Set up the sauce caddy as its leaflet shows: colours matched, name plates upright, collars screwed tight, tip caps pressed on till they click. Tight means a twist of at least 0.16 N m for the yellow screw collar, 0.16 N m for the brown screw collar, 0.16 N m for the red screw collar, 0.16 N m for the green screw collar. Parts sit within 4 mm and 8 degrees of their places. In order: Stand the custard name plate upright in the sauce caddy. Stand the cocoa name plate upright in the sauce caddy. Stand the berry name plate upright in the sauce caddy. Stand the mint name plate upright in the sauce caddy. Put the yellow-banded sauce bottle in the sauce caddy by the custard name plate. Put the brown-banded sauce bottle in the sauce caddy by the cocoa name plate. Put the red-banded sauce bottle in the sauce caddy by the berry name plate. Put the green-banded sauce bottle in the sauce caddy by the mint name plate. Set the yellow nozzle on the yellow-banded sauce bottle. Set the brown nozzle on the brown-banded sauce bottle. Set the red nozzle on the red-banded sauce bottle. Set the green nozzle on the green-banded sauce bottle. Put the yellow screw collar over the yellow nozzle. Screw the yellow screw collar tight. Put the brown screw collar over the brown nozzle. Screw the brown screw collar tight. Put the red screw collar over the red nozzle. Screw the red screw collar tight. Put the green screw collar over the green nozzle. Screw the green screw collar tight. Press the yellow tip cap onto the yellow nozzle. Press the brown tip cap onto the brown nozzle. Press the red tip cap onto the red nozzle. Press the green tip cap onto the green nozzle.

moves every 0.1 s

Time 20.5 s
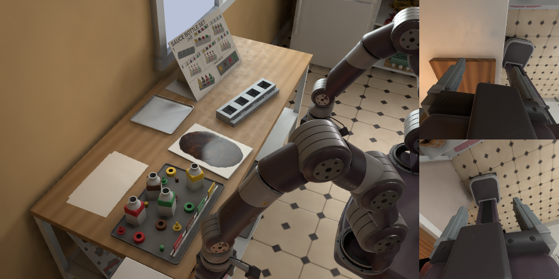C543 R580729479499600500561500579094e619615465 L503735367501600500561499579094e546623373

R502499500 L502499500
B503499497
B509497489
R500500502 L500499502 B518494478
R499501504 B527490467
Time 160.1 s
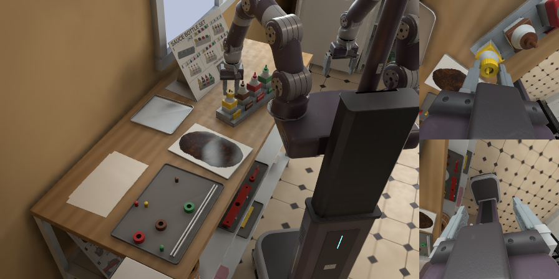C543 R629729591500600501599500511094e645615554 L524759597500600499600500490037e539642566

L500507499499553500500
L500507499499554499500
L500507499499554499500
L500507500499554500500
L500507500499554500500
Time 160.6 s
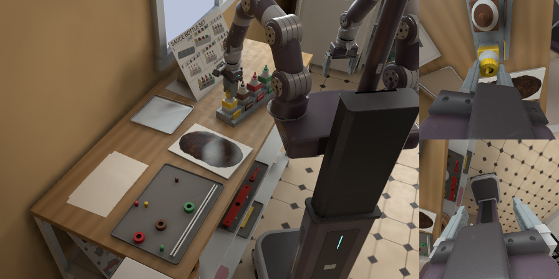C543 R629728591500600501599500511094e645615554 L524759597499600500544500410037e539642566

L501507499499555500500
L500506499499554500500
L501505499499554500500
L501505498499554500500
L501505498499550500500
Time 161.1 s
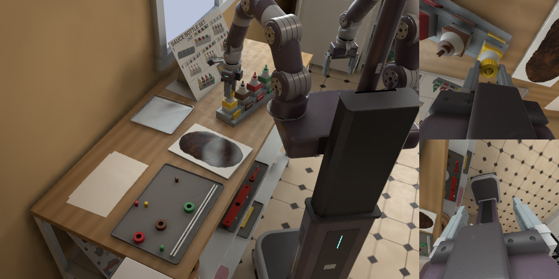C543 R629729591500600501599500511094e645615554 L523760598499600500445499417037e539642567

L501505498499531500500
L501505498499511500500
hold
L501504498500500500500
hold
L501503498
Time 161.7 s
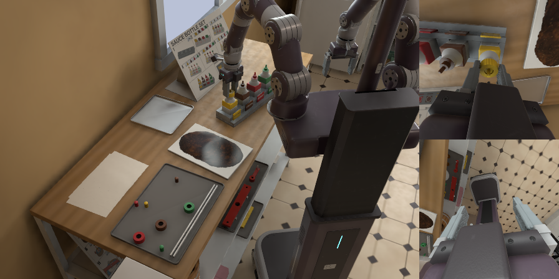C543 R629729591500600501599500511094e645615554 L524760598499600500424499435037e539642567

L501497498
L501489498
L500482498
L501482498
L501489499
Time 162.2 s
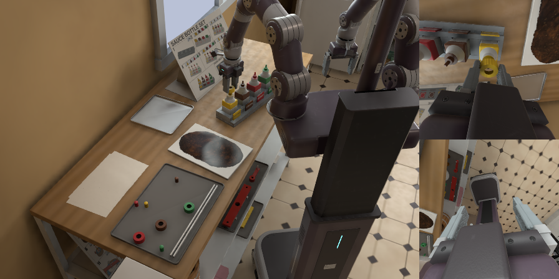C543 R629728591500600501599500511094e645615554 L524754597499600500424499435037e540637564

L501496499
hold
hold
L500491497500499500500
L498483491500497500500
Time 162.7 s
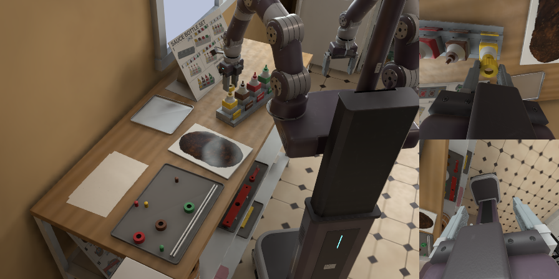C543 R629729592500600501599500511094e645615554 L523751597499600500425499434037e541636563

L490489473500490500500
L482501455500483500500
L478511447500480501500
L477516445499479501500
L477519445499478501500
